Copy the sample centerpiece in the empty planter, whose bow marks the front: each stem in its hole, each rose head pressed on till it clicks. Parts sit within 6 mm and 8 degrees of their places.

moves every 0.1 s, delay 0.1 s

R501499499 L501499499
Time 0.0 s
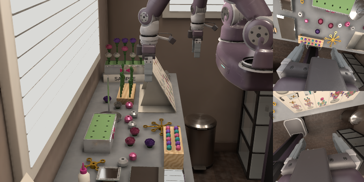C519 R576609705500600500503500600094e586491672 L511599583499600500503500600094e550490556

B500496500
B500487500
B500475499
B500463499
B500453499
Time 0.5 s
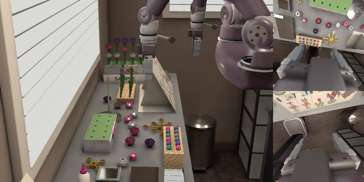C519 R576608713500600501503499600094e586491682 L511599591500600501503499600094e550490566

B500447498
B500444498
B500445498
B500448499
B500454499
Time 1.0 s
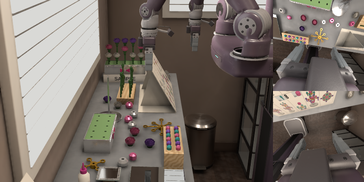C519 R578609743500600500504500600094e588491710 L512599622500600500504500600094e551490595

B500464499
B500476499
B500488500
B502493500
B507488500
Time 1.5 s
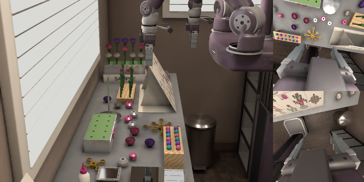C519 R579609755500600500504500600094e589490721 L513599634499600500504500600094e552490606

B513478500
B519467499
B524458499
B527451500
B530446500
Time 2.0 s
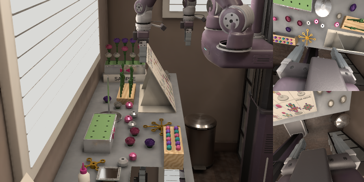C519 R570609774500600500504500600094e579491741 L504599653499600500504500600094e542490626

B532442500
B533441499
B532442499
B531445500
B528450500
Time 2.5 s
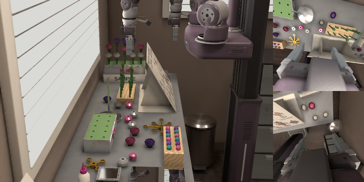C519 R554609805500600500504500600094e564491772 L488599684500600500505500600094e527490657

B524457499
B520465500
B514475500
B508485500
hold
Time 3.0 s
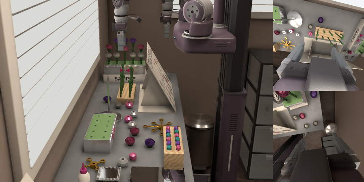C519 R546609822500600500505500600094e556490788 L479599701500600500505500600094e519490673

hold
hold
hold
hold
hold
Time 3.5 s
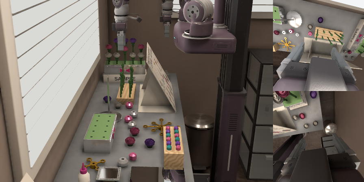C519 R546609822500600500505500600094e556491789 L480599701500600500505500600094e519490674

hold
hold
hold
hold
L502502503500503500460
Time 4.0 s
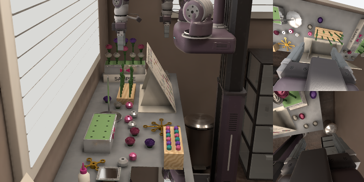C519 R546609822500600500505500600094e556491789 L480599701500600500505500600094e519490674

L503506508501507501460
L505510513501512501460
L506512516501515501471
L507514519502517502500
L507515520502518502500
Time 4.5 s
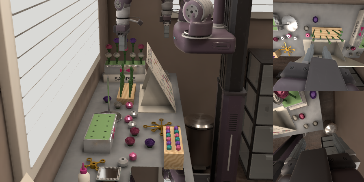C519 R546609822500600500505500600094e556491789 L482604709498600502526499596032e518494679

L507516520502519502500
L507515520502518502500
L507515520502518501500
L507515521502519501500
L507515521502519502500
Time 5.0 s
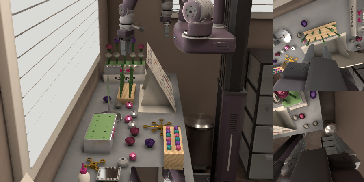C519 R546609822500600500505500600094e556491789 L485613720497600505558498582032e518501687

L508516520502518502500
L507516520502518502500
L507515520502518502500
L507515520502518502500
L508515521502518501500
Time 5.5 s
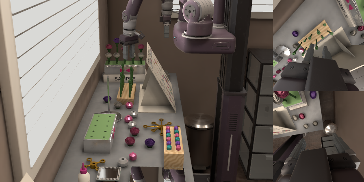C519 R546609822500600500505500600094e556491789 L488622732496600509581499558032e519510694

L507515520502518501500
L507514520502518502500
L506513518502516502500
L506512516502514501500
L505512512502512501500
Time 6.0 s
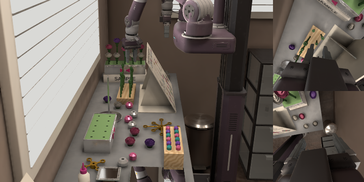C519 R546609822500600500505500600094e556491789 L491630742497599512595499531032e520519700

L504512509501509501500
L503512505501505500500
L502510502501502500500
L501506499
hold
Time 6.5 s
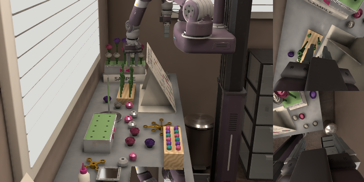C519 R546609822500600500505500600094e556491789 L492636745497599513598500522032e520525702

hold
L501499499
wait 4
L501498498
hold
hold
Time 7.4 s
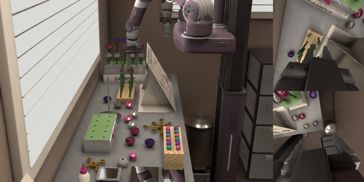C519 R546609822500600500505500600094e556491789 L492635745497599514598500522032e520524702

hold
L502505500
L503512501
L504517502
L503519502
L501517501
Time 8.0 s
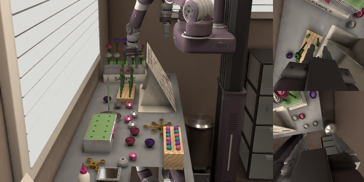C519 R546609822500600500505500600094e556491789 L493641746497599513598500522032e520531704

L500513501
L501506500
hold
hold
L501499499500500500468
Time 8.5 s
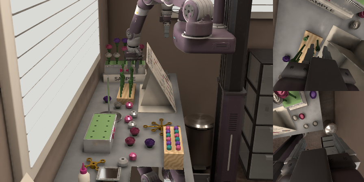C519 R546609822500600500505500600094e556491789 L493646747497599514598500522032e520534704

hold
hold
hold
hold
hold
L501493499
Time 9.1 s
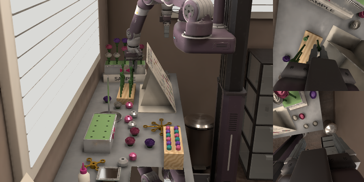C519 R546609822500600500505500600094e556491789 L493646747497599513598500522013e520534704

L501485499
L500474499
L501467499
L501460499
L501456498
